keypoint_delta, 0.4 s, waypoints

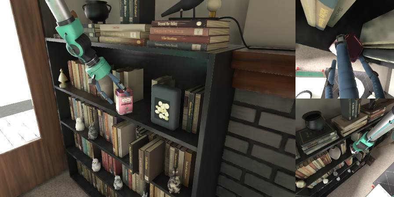R -139 315 877, 50 83 25, 74 -56 37, 95. Camera 715, 0 36 93, 100 -1 0

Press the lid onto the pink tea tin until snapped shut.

R499503504526482510483516480
